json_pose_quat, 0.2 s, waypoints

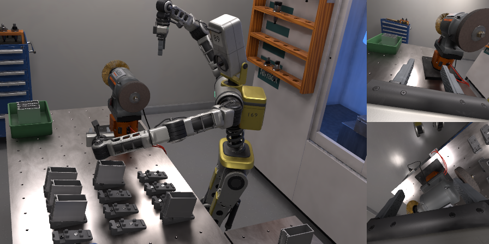R 391 -99 494, 0 0 -100, 0 100 0, 110. L 603 284 218, 27 -96 -9, -96 -27 1, 60. Base. Camera 221 1820 1010, 2 -91 -42, -100 -6 8
{"right": {"position": [0.391, -0.099, 0.494], "rotation": [0.001, 0.001, 1.000, 0.001], "gripper": 0.110}, "left": {"position": [0.603, 0.284, 0.218], "rotation": [0.409, 0.590, -0.443, 0.537], "gripper": 0.060}, "base": [0.000, 0.000, 0.000]}

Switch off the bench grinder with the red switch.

{"right": {"position": [0.391, -0.100, 0.494]}, "left": {"position": [0.603, 0.282, 0.218], "rotation": [0.406, 0.591, -0.440, 0.541]}, "base": [0.000, 0.000, -0.323]}
